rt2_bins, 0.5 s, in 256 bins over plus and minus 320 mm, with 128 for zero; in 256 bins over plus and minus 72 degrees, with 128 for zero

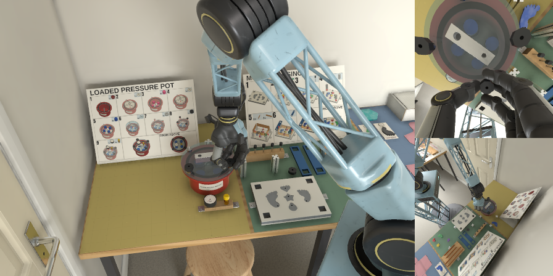R 575 -231 139, -1 0 -100, -30 -95 0, 23, tips 0 -18 175, 30 5 173, 0 28 179, -30 5 173. Camera 137 536 974, 43 -64 -64, -85 -53 -4

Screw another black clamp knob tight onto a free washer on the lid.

0 129 128 128 127 128 77 241 128 128 128 128 128 128 128 128 128 128 128 128
